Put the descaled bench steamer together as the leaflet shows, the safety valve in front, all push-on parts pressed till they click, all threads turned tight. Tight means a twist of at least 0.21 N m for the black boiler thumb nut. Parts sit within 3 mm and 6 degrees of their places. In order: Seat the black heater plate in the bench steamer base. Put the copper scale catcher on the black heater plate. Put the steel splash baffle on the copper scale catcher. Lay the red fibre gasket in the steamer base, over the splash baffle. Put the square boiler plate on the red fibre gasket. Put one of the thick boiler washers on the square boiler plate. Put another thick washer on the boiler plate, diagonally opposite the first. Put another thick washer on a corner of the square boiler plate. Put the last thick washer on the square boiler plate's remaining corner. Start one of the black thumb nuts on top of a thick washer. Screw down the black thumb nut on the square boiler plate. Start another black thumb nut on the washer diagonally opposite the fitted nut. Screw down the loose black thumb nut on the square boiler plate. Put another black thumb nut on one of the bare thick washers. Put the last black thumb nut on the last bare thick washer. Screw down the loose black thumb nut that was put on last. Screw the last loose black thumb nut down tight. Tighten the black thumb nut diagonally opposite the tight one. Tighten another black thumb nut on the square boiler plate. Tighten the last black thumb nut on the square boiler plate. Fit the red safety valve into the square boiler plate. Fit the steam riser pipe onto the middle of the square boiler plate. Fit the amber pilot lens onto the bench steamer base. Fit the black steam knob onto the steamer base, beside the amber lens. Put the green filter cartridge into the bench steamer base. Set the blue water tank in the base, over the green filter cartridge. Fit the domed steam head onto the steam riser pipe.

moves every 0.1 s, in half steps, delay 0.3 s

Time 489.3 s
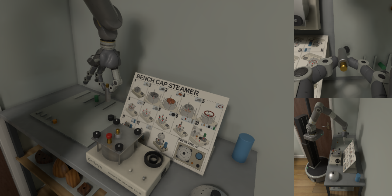C527 R467582425495600504417494556016t500479675i530608670m500519677r470599675e436452352

R540486389
R537490397
R533496407
R527504423
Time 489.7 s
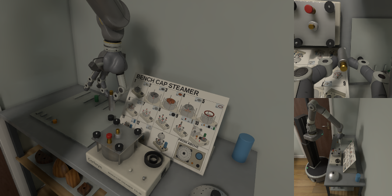C527 R474578402495600504417494556016t500479674i530608670m500519677r470599675e432447341

R523510440
R515518465498498499500
R506522484
R501514496
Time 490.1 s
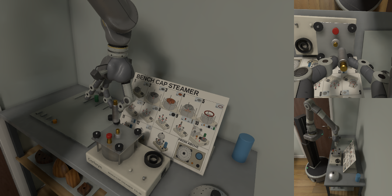C527 R481578382495600504417493556016t500479674i530608670m500519677r470599675e429444331

hold
hold
R502502501
R503506503
